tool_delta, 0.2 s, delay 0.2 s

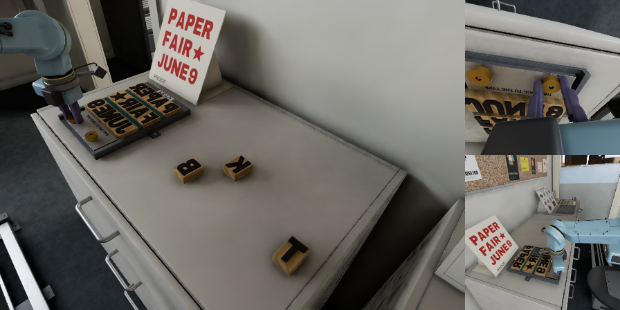R -370 403 571, 0 100 1, -92 0 39, 25. Base. Camera 434, 2 67 74, 100 -2 0

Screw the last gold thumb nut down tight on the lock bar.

R500499501501501502510 B500500500
